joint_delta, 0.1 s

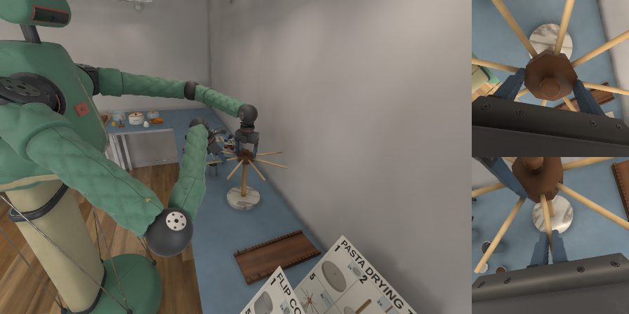R joints 55 35 -70 123 34 -92 -112, 699 -33 285, 53 7 -84, 13 -99 0, 8. L joints 80 24 -88 90 80 -88 119, 818 -18 293, 0 0 -100, 79 -61 0, 83. Torso joints 870. Base. Camera 534 -930 789, 22 85 -48, 97 -23 3

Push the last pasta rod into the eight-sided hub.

R504496501487502507494492 L499500499501496504500490 B500500500
